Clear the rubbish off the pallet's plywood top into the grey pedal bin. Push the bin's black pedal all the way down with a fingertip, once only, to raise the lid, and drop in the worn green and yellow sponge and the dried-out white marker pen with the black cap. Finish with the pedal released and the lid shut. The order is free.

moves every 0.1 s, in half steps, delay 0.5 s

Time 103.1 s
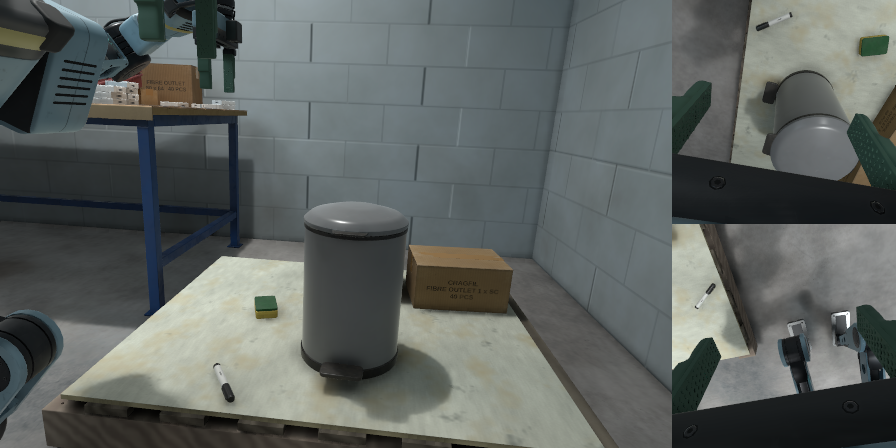C514 R459482365500600500489500401110e446449292 L441488465501600499512501599110e379468497

hold
R500506500e508520503 L500506500e503508500
R503520500e519556508 L503520500e503520500
R503538500e525582513 L503536500e501532498
R503548500e524590515 L502546501e497538498
R500546500e520580514 L500546500e497540498
R498542499e516564509 L498544499e498544499
R497540500e511550505 L497540500e500546500
R497534500e508540503 L497534500e504544501
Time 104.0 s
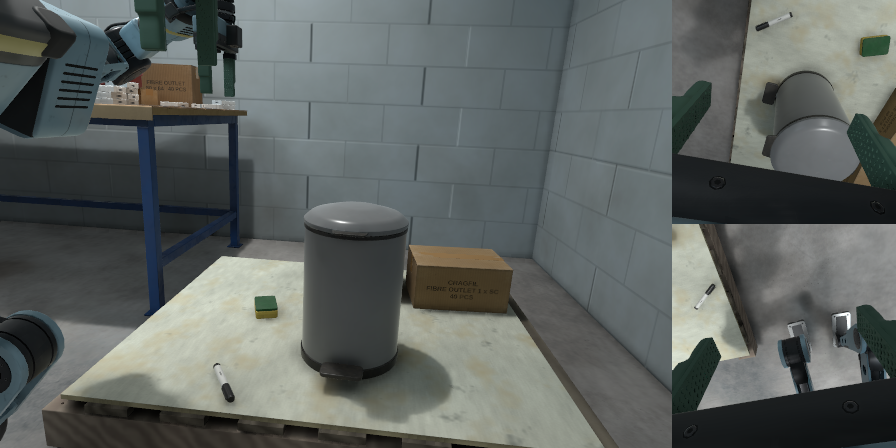C514 R459484365500600500489500401110e448455293 L441490465501600499512501599110e379470497

R499522502e503524502 L497522500e504530501
R500508500 Le502514501
hold
hold
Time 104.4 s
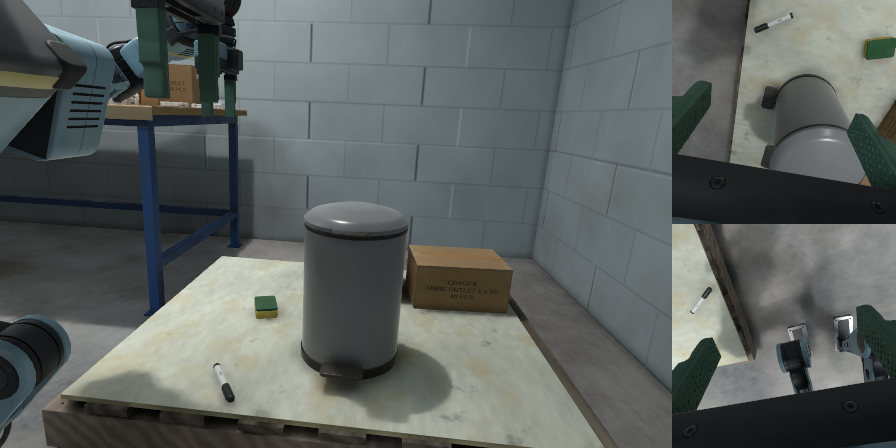C514 R459495365500600500489500401110e453472295 L441500465501600499512501599110e379479497

hold
L500512503500498497500
L498524506499494494496
L495542511498490489500e446516496
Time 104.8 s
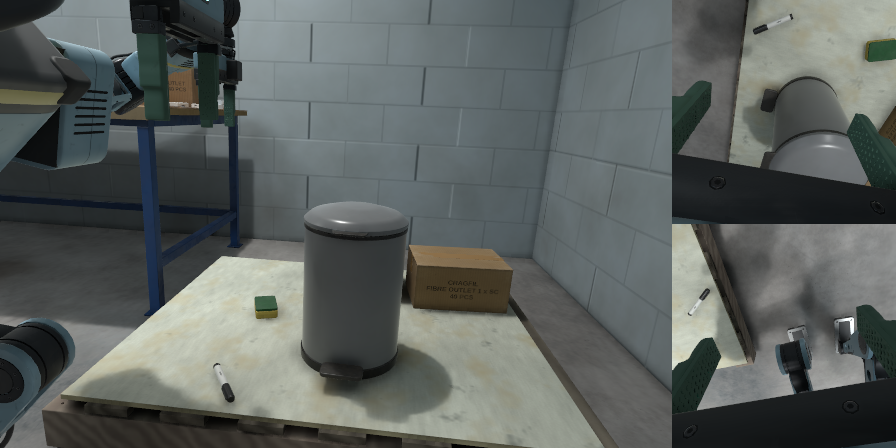C514 R459499365500600500489500401110e454478296 L441505466501600499512501599110e379486497

L491562516497486483484e429522489
L492578519495482479500e406514480
L493586520495480479487
R500500500 L498590520495480479500
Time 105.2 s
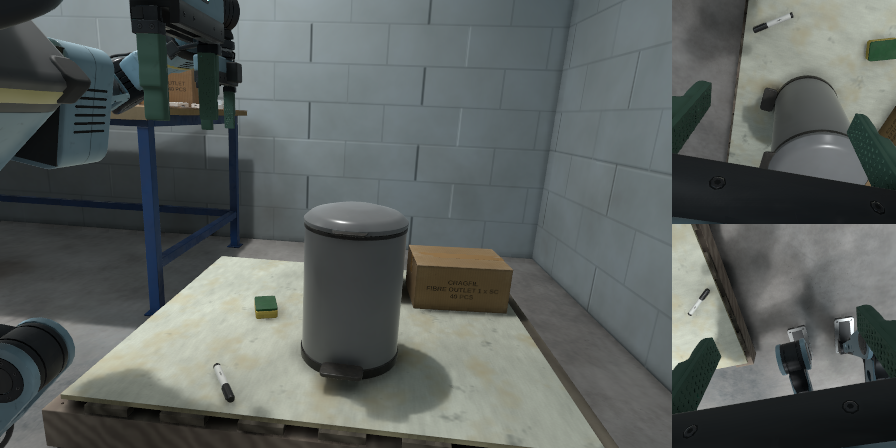C514 R459500365500600500489500401110e454478296 L441507466502600499511501599110e378486497

L504592518496480478487
L510592514498478479500
L516590512498478482487
L523588506498478482500e492508494
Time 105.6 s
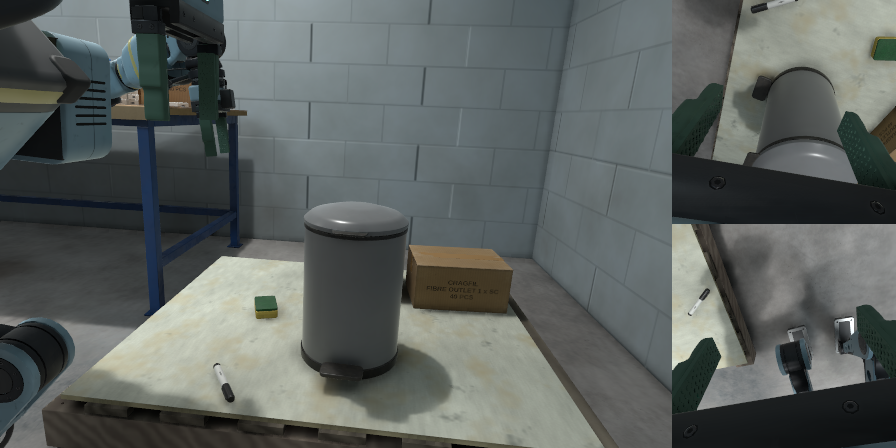C514 R459500365500600500489500401110e454478296 L439521469515599497499503600086e363489494

L527586504497476483487e506508502
L530582499498478486500e517514510
L534582497498478486487e530522514
L537578497498478489500e543524518
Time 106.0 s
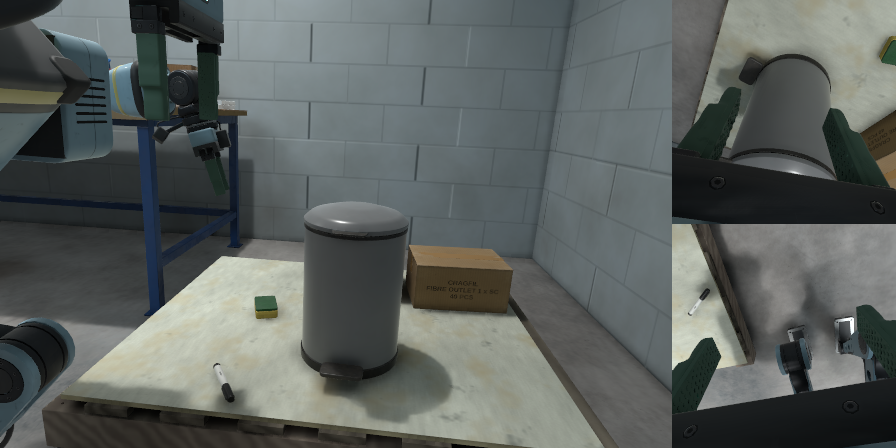C514 R459500365500600500489500401110e454478296 L441541473530595498484507598060e349492489

L538576495497478490487e553524518
L540576492497478493500
L541574490499478494491
L546572491498478496500
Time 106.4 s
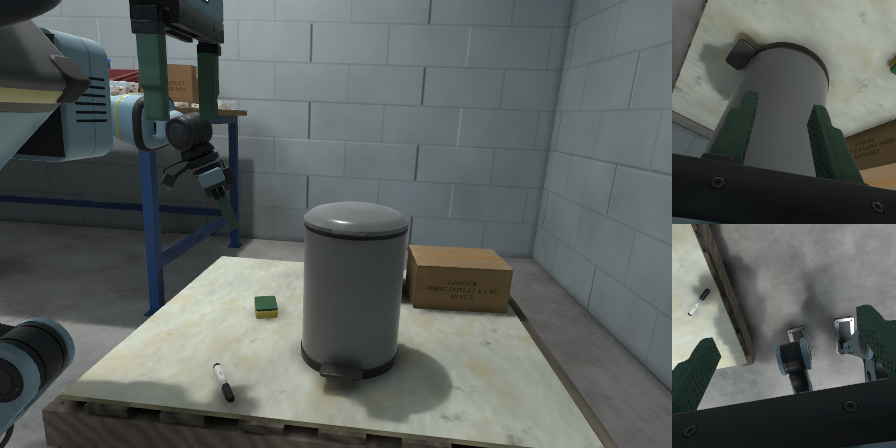C514 R459500365500600500489500401110e454478296 L447560473541591502469512594034e349495489

L549570490498476499495
L552568488500476500500e628492512
L555564488500476500500
L554558489502476501500
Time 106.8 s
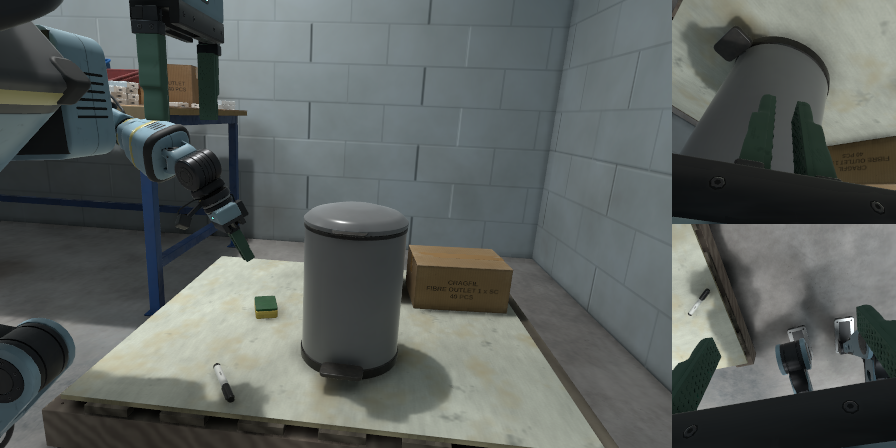C514 R459500365500600500489500401110e454478296 L455577471546589508454516587008e360500493

L557552489503476502500e661470467
L563552483502476504500e655488448
L568554477503474507500e641506436
L573554473501472508500e626516425
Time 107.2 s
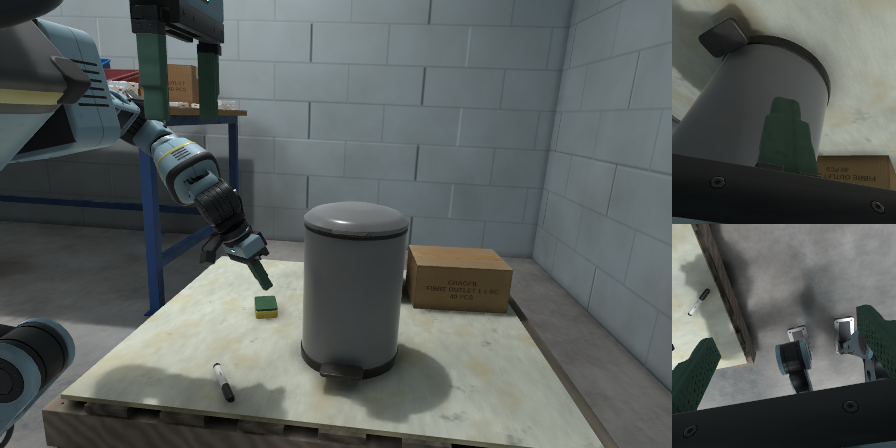C514 R459500365500600500489500401110e454478296 L466593469545588515440517578000e384503497

L575556470503472510500
L575554467505474511500
L568552467505476511500
L560546471503478510500e554552423
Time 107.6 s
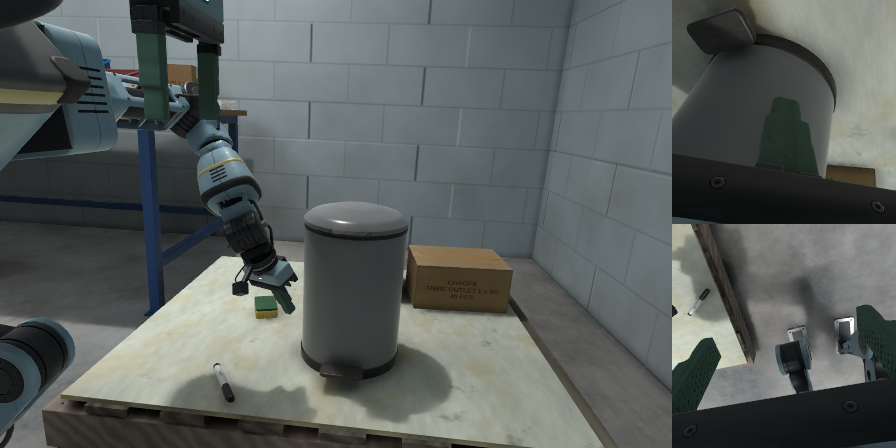C514 R459500365500600500489500401110e454478296 L479605466539589525426514566000e419497491

L551538477503480507500
L534526487501486506500
L521514491502492504500
L510506497
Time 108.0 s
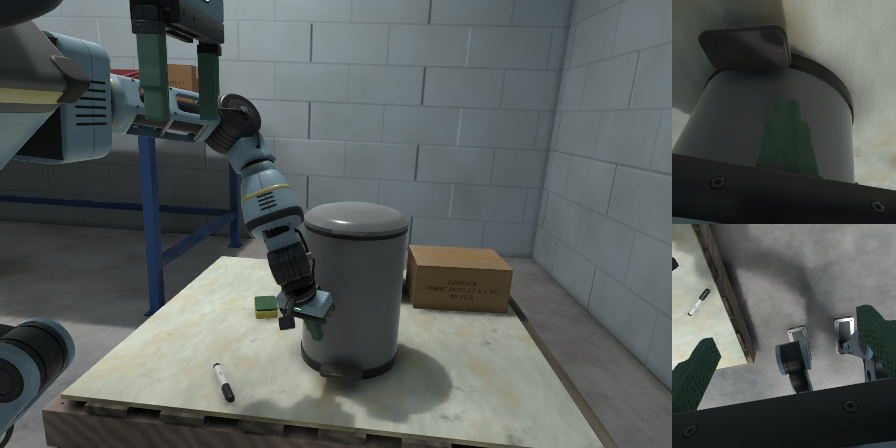C514 R459500365500600500489500401110e454478296 L496617460526590534413506550000e445503472

hold
hold
hold
hold
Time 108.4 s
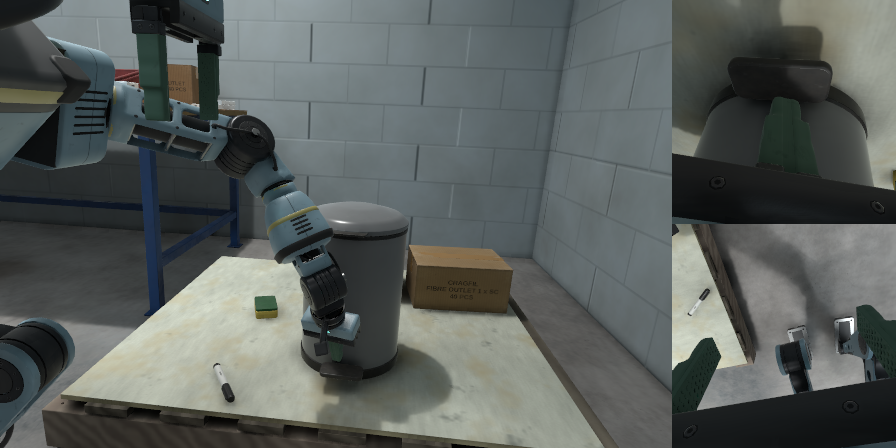C514 R459500365500600500489500401110e454478296 L505625455516591539407500538000e454513458

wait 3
L501512506
L501524508500498500500
L501526508
L504520505
L503514502
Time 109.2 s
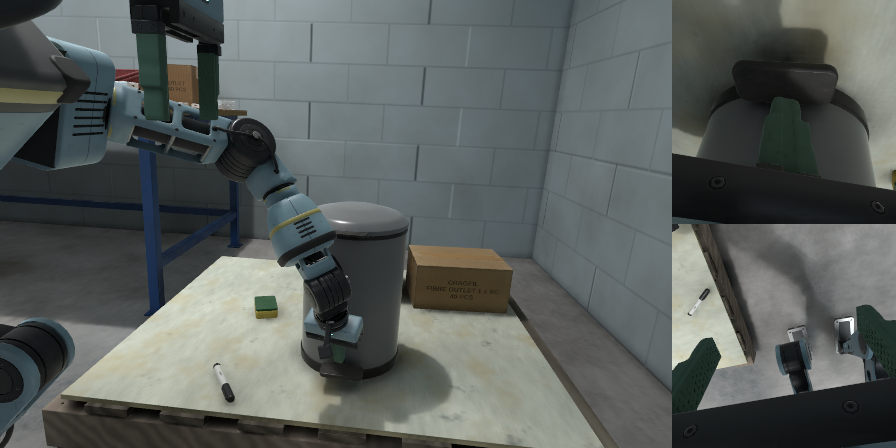C514 R459500365500600500489500401110e454478296 L506625455515591539407500537000e455514456

L500512500
L499510502
L500510500
L501510498
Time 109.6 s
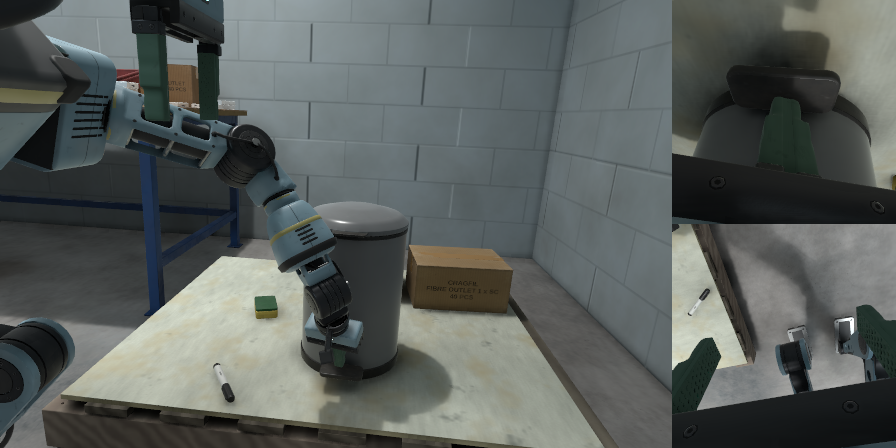C514 R459500365500600500489500401110e454478296 L506629457515591539407499536000e455518454

L500512500
L500520500
L500528500
L500534500
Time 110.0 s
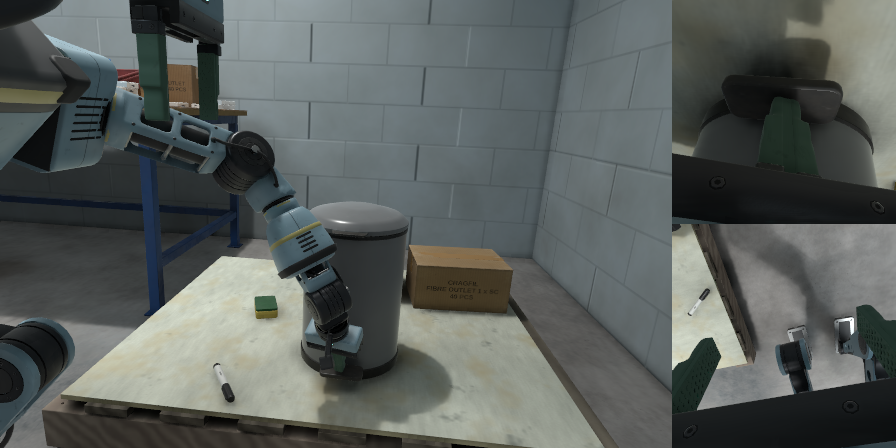C514 R459500365500600500489500401110e454478296 L506632457515591539407500536000e455520453

L500536500
L500534500
L500530500
L497524500
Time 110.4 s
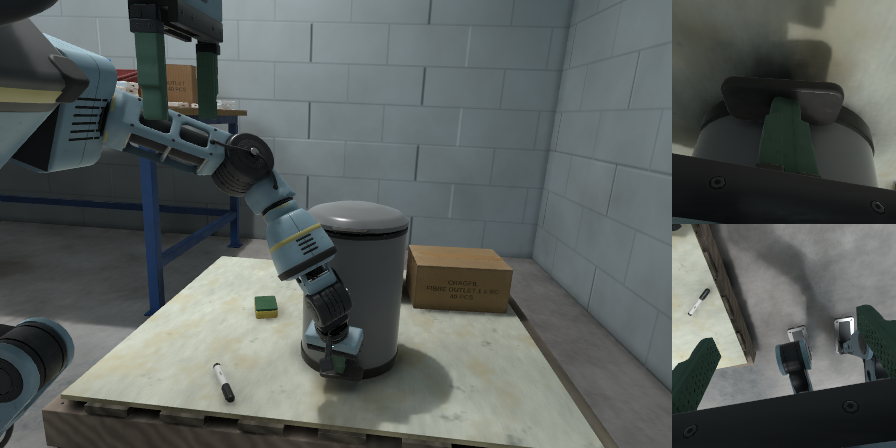C514 R458499365500600500489500401110e454478296 L507633457515591540407499536000e455522452

L497520500
hold
hold
hold
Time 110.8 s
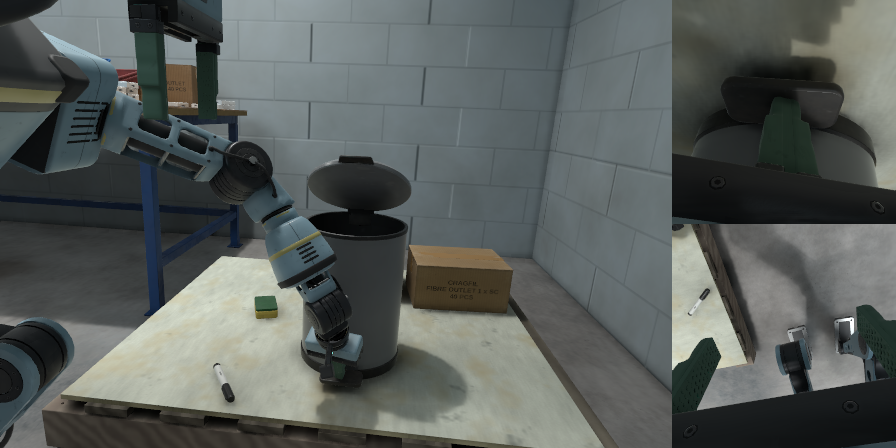C514 R458499365500600500489500401110e454478296 L507637457515591540407499536000e455525449

L498506499
hold
hold
L496506499
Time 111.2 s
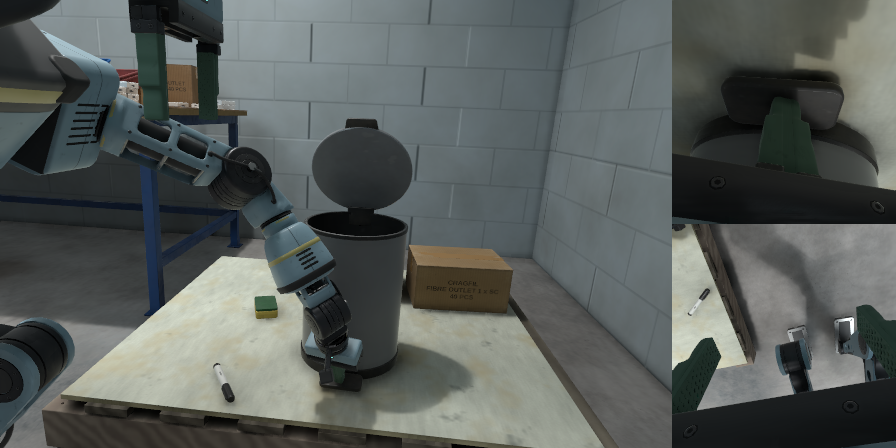C514 R459500365500600500489500401110e454478296 L507639457515591540407500536000e454527448

L496508499
hold
hold
hold
hold
